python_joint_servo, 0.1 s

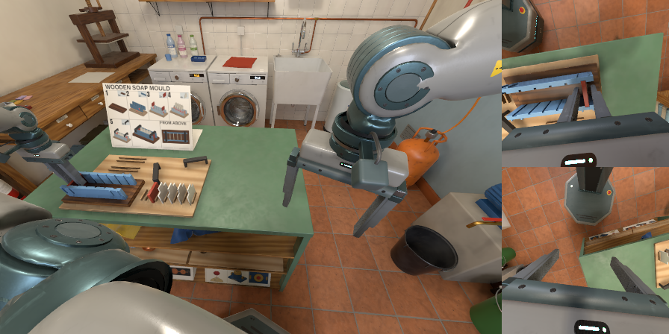R joints 127 14 -99 126 -59 70 -76, 362 13 1118, 0 0 -100, 0 100 0, 128. L joints 35 116 -76 87 118 -56 -10, 212 827 919, 0 0 -100, -41 91 0, 28. Torso joints 709. Camera 125 43 1437, 63 34 -70, 47 -88 0
right.servo_j([2.221, 0.240, -1.736, 2.206, -1.035, 1.223, -1.326])
right.gripper.move(0.128)
left.servo_j([0.611, 2.017, -1.328, 1.521, 2.051, -0.969, -0.176])
left.gripper.move(0.028)
torso.move(0.709)

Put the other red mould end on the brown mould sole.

right.servo_j([2.221, 0.240, -1.737, 2.207, -1.036, 1.223, -1.325])
left.servo_j([0.608, 2.037, -1.301, 1.528, 2.056, -0.996, -0.175])
